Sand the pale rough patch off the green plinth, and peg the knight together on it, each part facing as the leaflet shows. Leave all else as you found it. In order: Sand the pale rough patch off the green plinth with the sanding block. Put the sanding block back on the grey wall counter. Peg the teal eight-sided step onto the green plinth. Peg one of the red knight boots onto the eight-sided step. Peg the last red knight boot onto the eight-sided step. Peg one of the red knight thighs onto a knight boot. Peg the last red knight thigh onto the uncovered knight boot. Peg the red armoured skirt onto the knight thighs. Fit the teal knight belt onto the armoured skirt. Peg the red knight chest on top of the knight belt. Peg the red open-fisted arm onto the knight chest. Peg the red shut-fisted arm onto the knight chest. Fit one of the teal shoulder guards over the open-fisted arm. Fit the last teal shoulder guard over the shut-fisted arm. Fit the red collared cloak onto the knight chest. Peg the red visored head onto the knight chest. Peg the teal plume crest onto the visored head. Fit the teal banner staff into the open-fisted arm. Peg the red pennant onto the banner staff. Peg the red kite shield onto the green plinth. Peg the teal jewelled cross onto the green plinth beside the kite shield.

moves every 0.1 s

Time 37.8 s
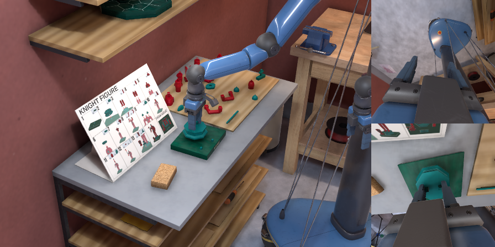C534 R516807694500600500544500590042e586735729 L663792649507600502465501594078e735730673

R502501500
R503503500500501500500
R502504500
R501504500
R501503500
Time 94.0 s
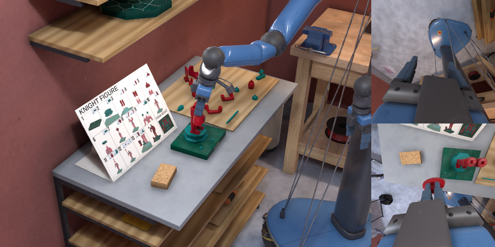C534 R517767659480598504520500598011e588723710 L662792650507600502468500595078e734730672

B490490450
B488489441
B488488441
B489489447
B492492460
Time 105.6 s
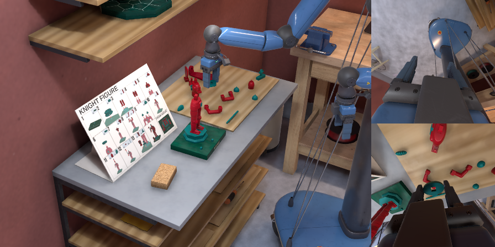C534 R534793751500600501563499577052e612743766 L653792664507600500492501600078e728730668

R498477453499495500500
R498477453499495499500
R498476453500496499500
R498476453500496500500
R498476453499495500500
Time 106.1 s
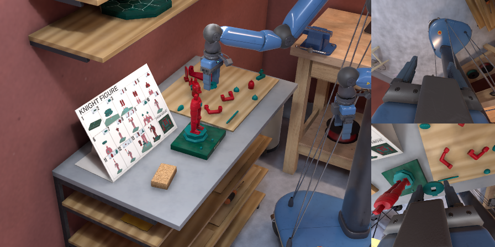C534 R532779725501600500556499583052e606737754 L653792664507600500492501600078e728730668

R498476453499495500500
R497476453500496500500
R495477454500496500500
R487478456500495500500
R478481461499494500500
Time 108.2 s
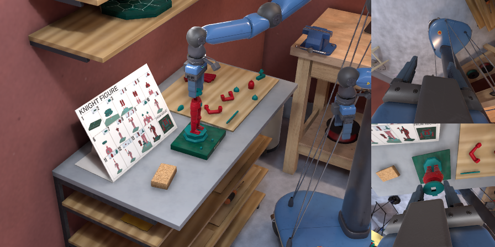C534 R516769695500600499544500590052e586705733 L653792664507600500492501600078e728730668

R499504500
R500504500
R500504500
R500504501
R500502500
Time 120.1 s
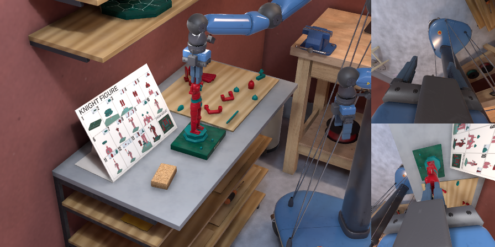C534 R516757694500600499411500545009e586706733 L653792664507600500492501600078e728730668

R500501500
hold
R501498500
R501488501
R500478503499501500500
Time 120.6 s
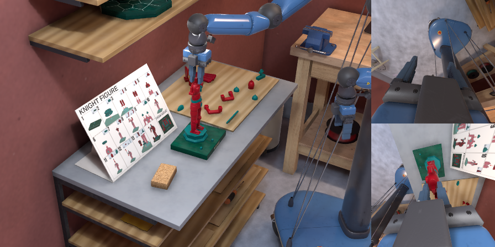C534 R516755694500600499411500545022e586706733 L653792664507600500492501600078e728730668

R501476515498504502500
R504480528496507505505
R507486537494509507500
R508491543493511508507
R511501542493512508500
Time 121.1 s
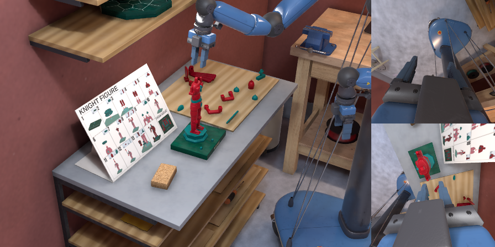C534 R519745710488599491418496557029e592721744 L653792664507600500492501600078e728730668

R515514536493513508500
R518526529493513509500
R519533523493512509503
R520537519493512509500
R521540517493512508500
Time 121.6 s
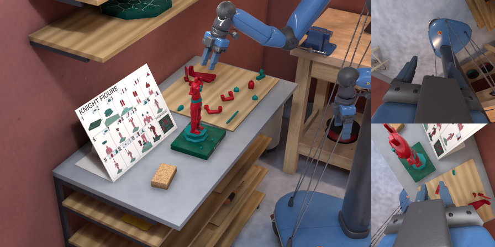C534 R528759725468593482436493576032e614743758 L653792664507600500492501600078e728730668

R521541516493511508500
R520541517493511508503
R520540517494512508500
R521540516494512509500
R521540516493511509500
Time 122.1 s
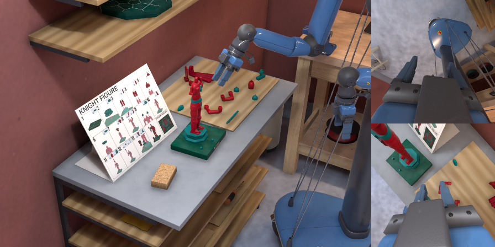C534 R540782734450584480456495589035e643754768 L653792664507600500492501600078e728730668

R521540516493511508503
R520540516493511508500
R520540517493511509500
R518537516494510508500
R514533513495509507500
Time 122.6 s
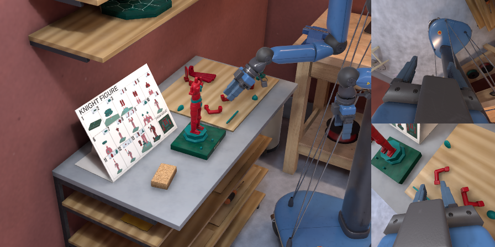C534 R551805744434573482475502597038e667755775 L653792664507600500492501600078e728730668

R507525508496506505500
R501517503498503503500
R498510501
R498504500500501500500
hold
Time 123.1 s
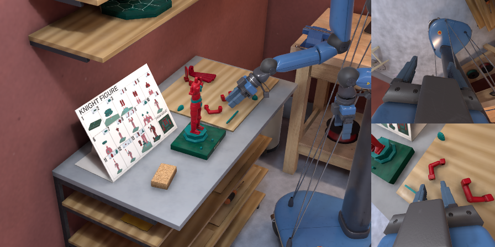C534 R553813746429568484482504598038e669754776 L653792664507600500492501600078e728730668

hold
hold
R494503498
R488508495501500501500
R485512495
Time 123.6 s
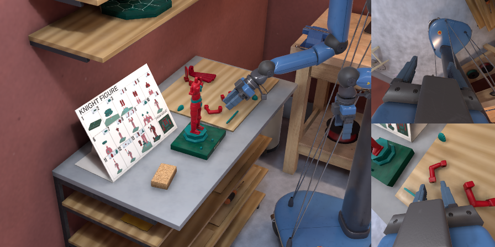C534 R549816745428568485482503598038e666755775 L653792664507600500492501600078e728730668

R485513497
R488511498
R492508498
R496504499
hold
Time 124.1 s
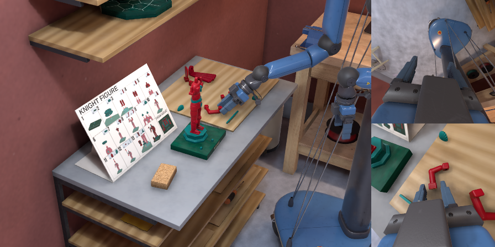C534 R544820744428568485482503598038e659755773 L653792664507600500492501600078e728730668

hold
R501499500500500500462
hold
R500500500
hold
hold
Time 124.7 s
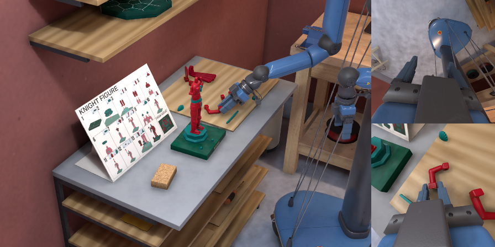C534 R544820744428568485482503598020e660755773 L653792664507600500492501600078e728730668

hold
hold
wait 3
R500490500
R499478499499501500500
R496469493494505498500
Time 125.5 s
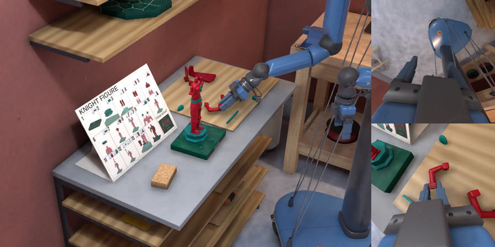C534 R544816743428568485483504598019e661755773 L653792664507600500492501600078e728730668

R492464487489508496500
R489463483487509496500
R489464482487510496500
R489465482486510495500
R489465482486510495500
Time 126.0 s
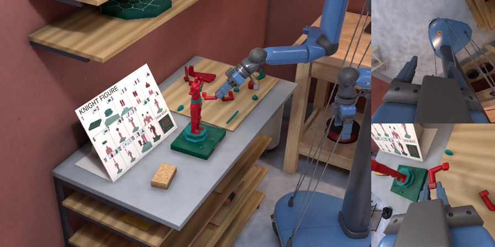C534 R539796735431570481502528596019e655755772 L653792664507600500492501600078e728730668

R489465482486510495500
R489464482486510495500
R489464482486510494500
R489465481486510494500
R489464481486510494500
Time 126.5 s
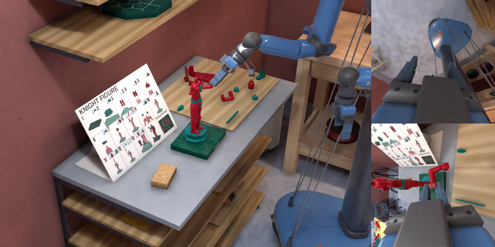C534 R533776724434571475524551582019e644754767 L653792664507600500492501600078e728730668

R489464482486510494500
R489464482486509494500
R489464481487509494500
R489463481487509493500
R489463481486509493500
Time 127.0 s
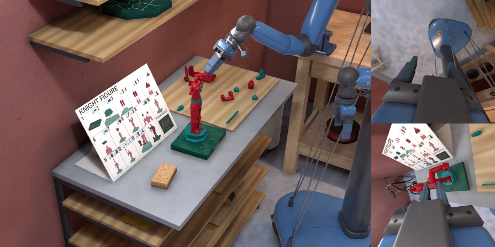C534 R527755714438571468545566560019e629750760 L653792664507600500492501600078e728730668

R489463481486509493500
R489463481487509492500
R489462481487509492500
R489462480487509492500
R489462480487509492500
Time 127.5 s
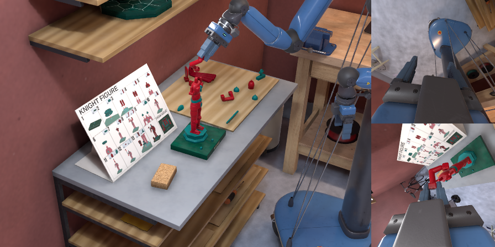C534 R520734703442571461564570532019e612741752 L653792664507600500492501600078e728730668

R489462481487509491500
R489462481487508491500
R489462480487508491500
R489466481487508490500
R490471483487508490500
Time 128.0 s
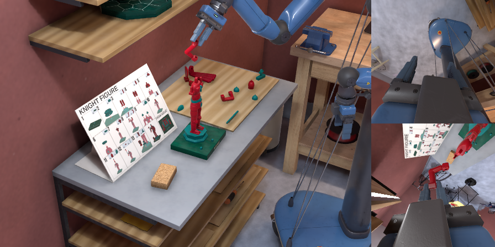C534 R514714692448570452579561504019e598727745 L653792664507600500492501600078e728730668

R492480485488508490500
R493489487488508490500
R494499489488508489500
R496508491488508489500
R498520493488507489500
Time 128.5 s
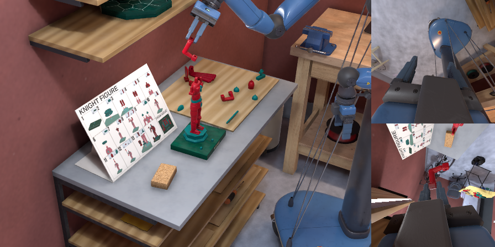C534 R510710685454568443589541478019e593722743 L653792664507600500492501600078e728730668

R499530495489507488500
R500538497489507488500
R501544499489507488500
R501549500490506487500
R501550499491506488500
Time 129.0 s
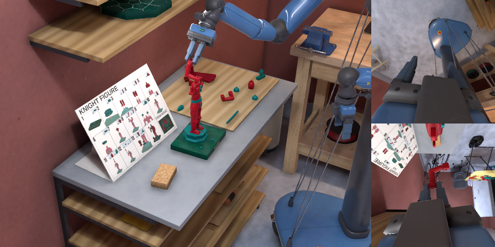C534 R510732683463566435591512460019e598729749 L653792664507600500492501600078e728730668

R501544499493504491500
R501537500496503494500
R501527500
R500518500
R500508500
